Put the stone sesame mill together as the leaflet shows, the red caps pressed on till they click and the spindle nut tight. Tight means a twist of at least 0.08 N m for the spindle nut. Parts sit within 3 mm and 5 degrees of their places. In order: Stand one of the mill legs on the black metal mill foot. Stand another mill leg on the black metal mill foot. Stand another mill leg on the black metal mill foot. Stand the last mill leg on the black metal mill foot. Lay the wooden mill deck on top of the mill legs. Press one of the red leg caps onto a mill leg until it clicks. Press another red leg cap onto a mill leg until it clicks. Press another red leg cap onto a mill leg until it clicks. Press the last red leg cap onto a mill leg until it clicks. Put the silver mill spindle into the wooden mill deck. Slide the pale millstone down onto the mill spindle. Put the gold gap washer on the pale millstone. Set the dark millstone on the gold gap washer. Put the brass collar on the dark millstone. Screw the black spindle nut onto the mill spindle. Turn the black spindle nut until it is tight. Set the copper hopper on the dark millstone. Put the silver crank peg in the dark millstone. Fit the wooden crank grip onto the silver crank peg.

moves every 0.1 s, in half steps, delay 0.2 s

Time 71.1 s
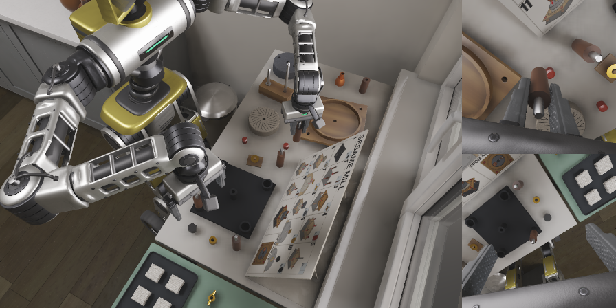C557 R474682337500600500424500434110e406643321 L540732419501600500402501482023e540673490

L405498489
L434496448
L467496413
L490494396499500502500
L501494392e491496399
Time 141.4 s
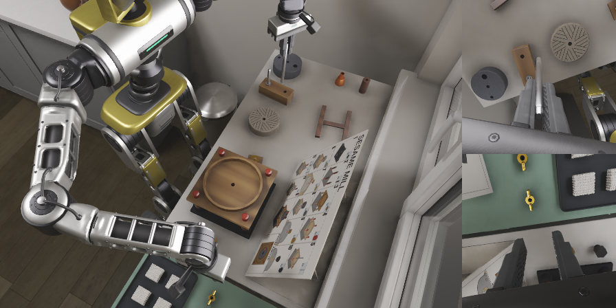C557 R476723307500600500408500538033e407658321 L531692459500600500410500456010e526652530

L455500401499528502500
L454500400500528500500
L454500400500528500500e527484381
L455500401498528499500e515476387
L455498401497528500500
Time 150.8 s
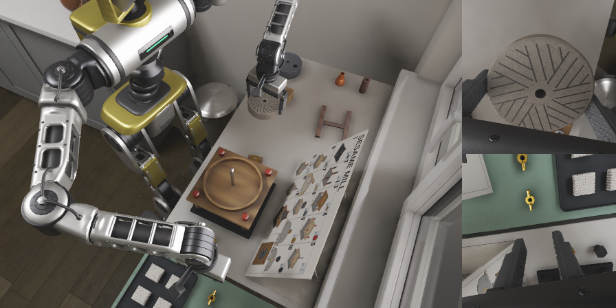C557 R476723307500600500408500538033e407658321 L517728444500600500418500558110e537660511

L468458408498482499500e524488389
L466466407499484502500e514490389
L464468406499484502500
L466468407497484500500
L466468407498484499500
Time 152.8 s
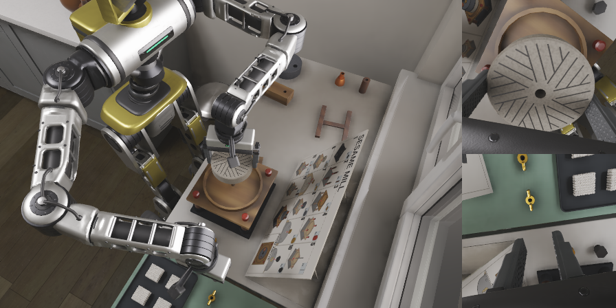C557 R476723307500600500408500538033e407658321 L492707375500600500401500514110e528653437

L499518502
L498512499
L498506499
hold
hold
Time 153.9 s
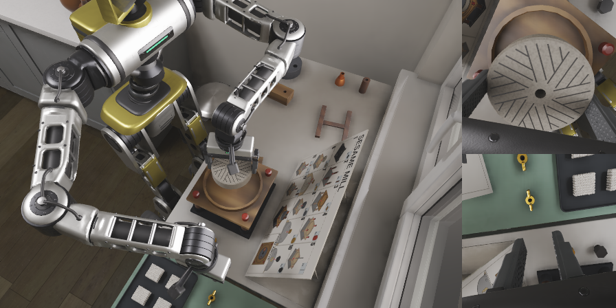C557 R476723307500600500408500538033e406658321 L492715375500600500401500514110e528657437

L497544500
L497542500
L500540500
L500532500e497512500
L499522502e497510500
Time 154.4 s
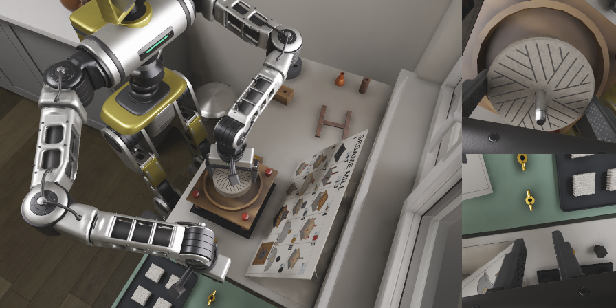C557 R476723307500600500408500538033e406658321 L492729375500600500401500513110e527664437

L500508500e500504503
L500500500e500498500
Le502498501
hold
hold
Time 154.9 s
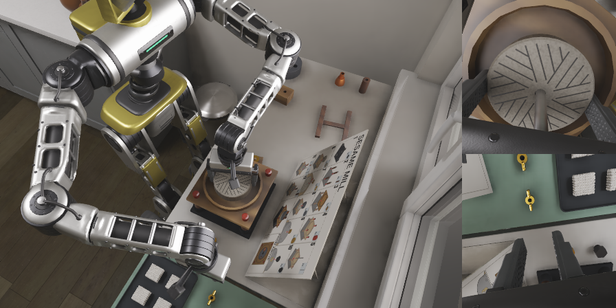C557 R476723307500600500408500538033e407658321 L492733375500600500401500514110e526667437

hold
L502502501500500500514
hold
L500498500
L500478500
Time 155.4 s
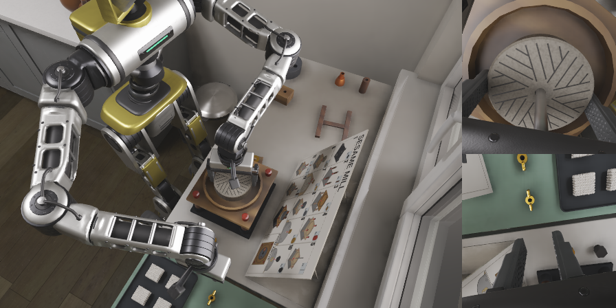C557 R476723307500600500408500538033e407658321 L492733375500600500401500514110e526667437

L500454500
L501436498
L500430500
L502430504
L507438513500502500500e511464509
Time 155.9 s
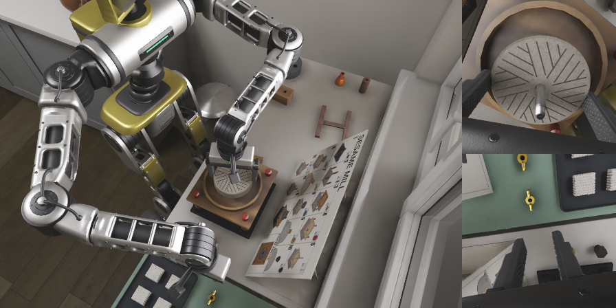C557 R476723307500600500408500538033e407658321 L492726375500600500401500514110e527663438

L520476539500508500500e524482531
L533516562500514500500e537504560
L540542575502516501500e537520570
R500498500 L540552575502516501500e533522574
L539558574500516500500e528522575
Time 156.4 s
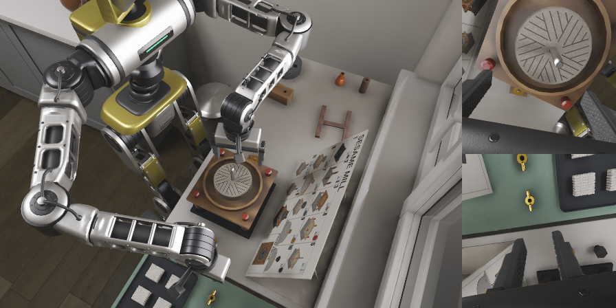C557 R476724307500600500408500538033e407658321 L496716383500600500402501519110e533658445

L537562570500518500460
L534570560500518500460
L527578549500518500460
L517580531501516498480
L508572516501512498500
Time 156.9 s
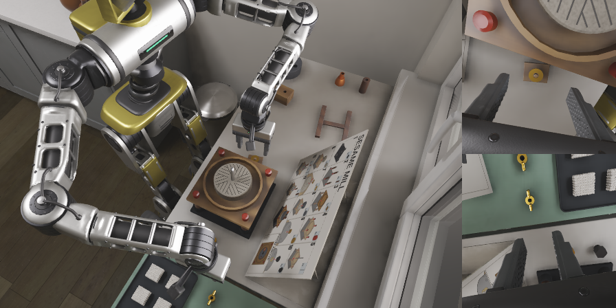C557 R476723307500600500408500538033e406658321 L507734403500600499407500536062e540665465

L502542507500508500500
L502512501
hold
L500500500
L500504500
L499522502
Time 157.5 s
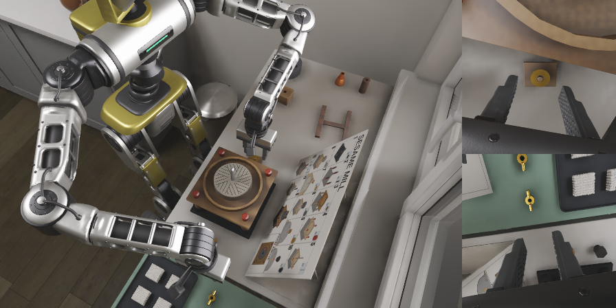C557 R476723307500600500408500538033e406658321 L509746406500600500410500544052e539671469

L499540504
L498542503
L499532502
L500516500e499500494
Le501496496
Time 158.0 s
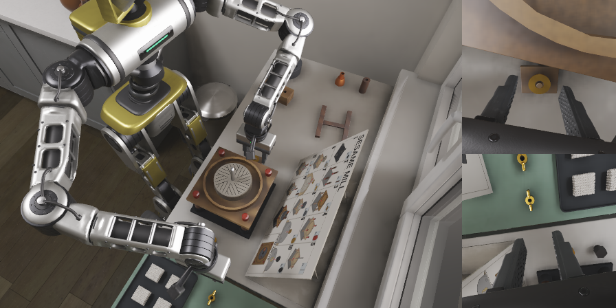C557 R476723307500600500408500538033e406658321 L509752407500600500410500544052e538675468

hold
L499500502500498500460
L500500500500498500460
L500500500500500500460
L500500500500502500473
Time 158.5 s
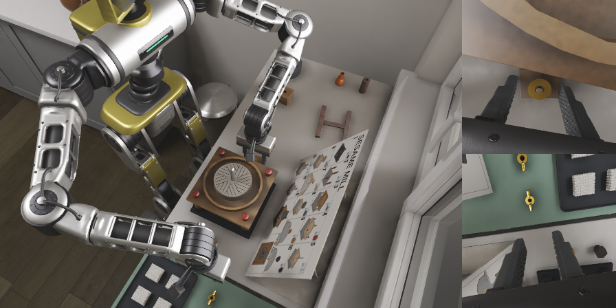C557 R476723307500600500408500538033e406658321 L509755407500600500410500543050e538675468

hold
hold
L500466500500496500500
L500430500500494500500
L498406496502492501500
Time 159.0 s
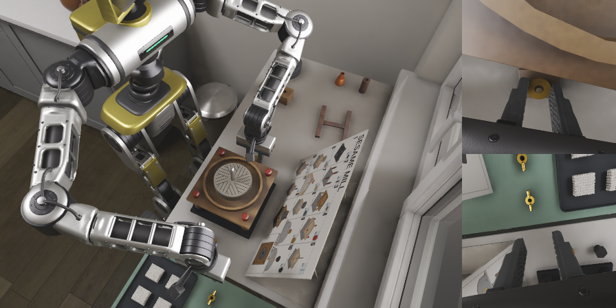C557 R476723307500600500408500538033e406658321 L509755407500600500410500544026e538675468

L495398491502488501500
L487398475500486500500e506450477
L479406458500486500500
L470414444502486501500
L467422436502488501500
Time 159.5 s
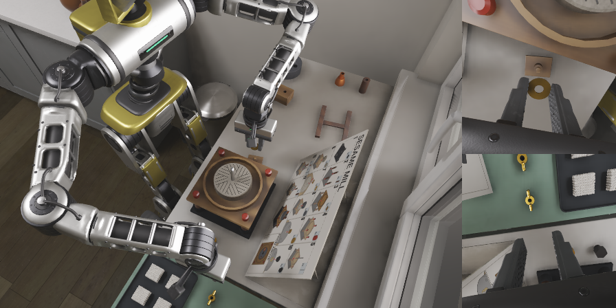C557 R476723307500600500408500538033e406658321 L508734406500600500407500536026e541664467

L464426429500488500500
L464430426498486499500
L462432425500486500500
Re500502500 L464438429500488500500e460462431
L469468443500488500500
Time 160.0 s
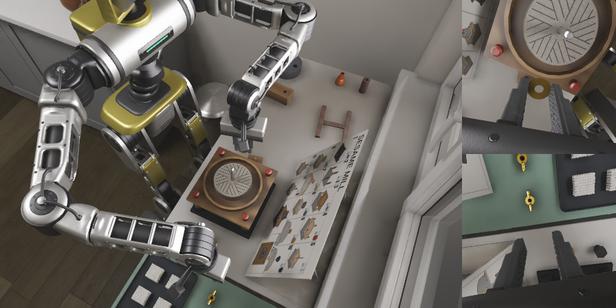C557 R476723307500600500408500538033e406658321 L499710387500600500403500523026e535655449

L479498458498490499500
L490510477497494500500
hold
L500500500500500500500
hold
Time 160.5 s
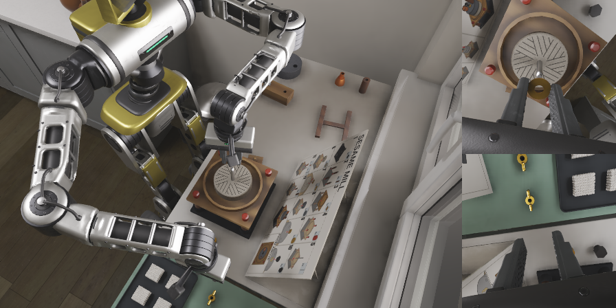C557 R476723306500600500408500538033e406659321 L492703373500600500401500513026e527650436

hold
L499522504
L499540507
L501540506
L502530501
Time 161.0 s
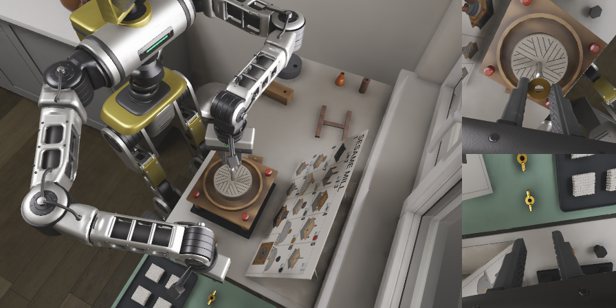C557 R476723307500600500408500538033e406659321 L492704374500600500401500513026e527651436

L500526500
L500524500
L500530500
L498542499
L500550497
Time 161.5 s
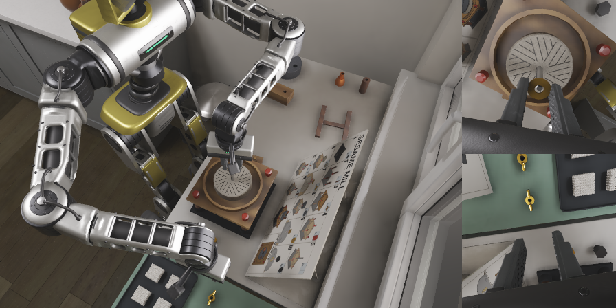C557 R476723307500600500408500538033e406659321 L492713374500600500401500513026e527656437

L498550499
L498542499e497516500
L500534500e499510502
L501518498
hold
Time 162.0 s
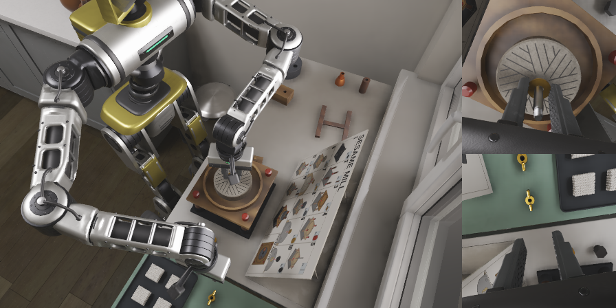C557 R476723307500600500408500538033e406659321 L491725374500600501401500513025e526662436

hold
L500502500500498500517
hold
hold
hold
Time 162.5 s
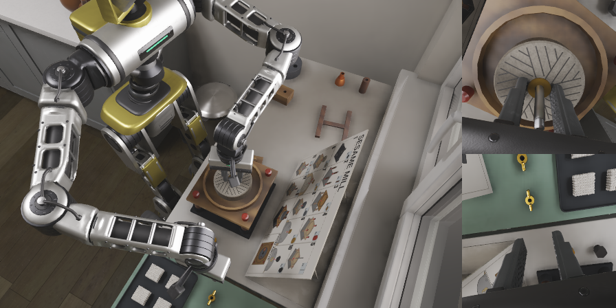C557 R476723307500600500408500538033e406659321 L492727374500600500401500513041e526663436

L497488500
L497464500
L500442500
L502434501
L507442521500496500500
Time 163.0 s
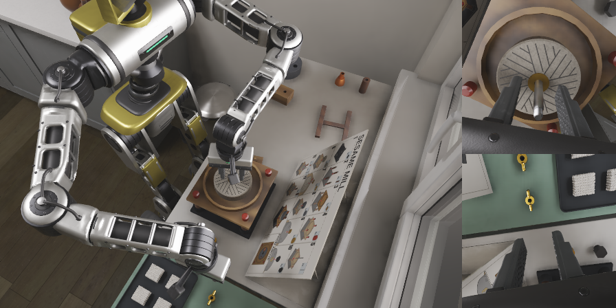C557 R476723307500600500408500538033e406659321 L491722374500600500401500513042e526661436

L515458550500488500500
L525478575500480500540e542482563
L530498592500476500540
L531508600502476501540
L531512603502476501532
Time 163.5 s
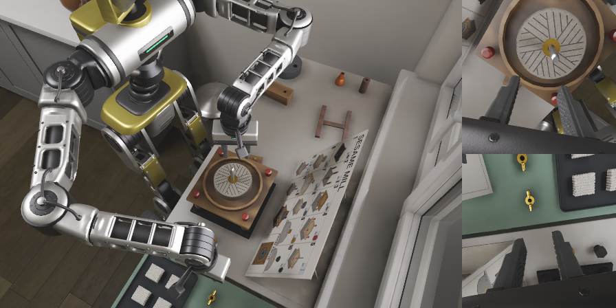C557 R476723307500600500408500538033e406659321 L495711386500600500400500502063e533655444

L532512602502474501500
L532512602502474501500
L532512602501476498500
L532512602501476498500
L532512602502474501500e495498620
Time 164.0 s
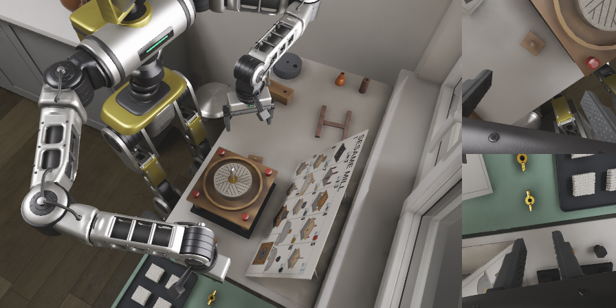C557 R476723307500600500408500538033e406659321 L503713411500600500402500481110e542656472

L531512600502474501500e485490623
L531510600502476501500
L531510600500476500500
L532510602501474498500
L532510602503474500500
